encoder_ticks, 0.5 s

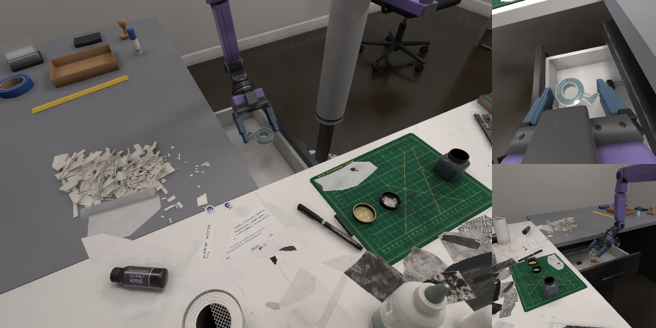R joints -26 35 91 95 -94 -51 -7, 407 186 133, 0 79 -61, 100 -1 0, 85. Camera 650 738 691, -21 -62 -75, -91 40 -8
1748,2447,3083,3129,982,1462,1965,85

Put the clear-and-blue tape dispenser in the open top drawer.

1803,2435,3139,3063,924,1466,1979,81
